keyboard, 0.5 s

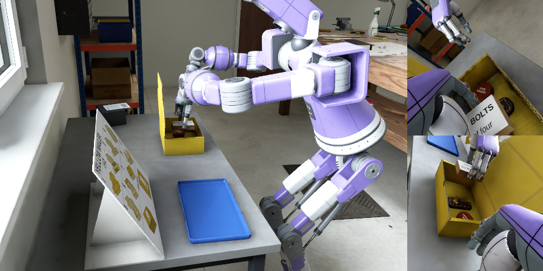R -54 540 1697, 0 100 0, -41 0 -91, 31, tips 15 24 124, 24 70 125, 6 70 125, -10 40 66. L -68 545 1426, -14 99 -3, 19 0 -98, 46, tips 15 -15 125, 24 -76 126, 7 -76 125, -10 -42 56. Base. Camera 655, 1 39 92, 100 -2 0

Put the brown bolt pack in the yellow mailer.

L> f18 x15
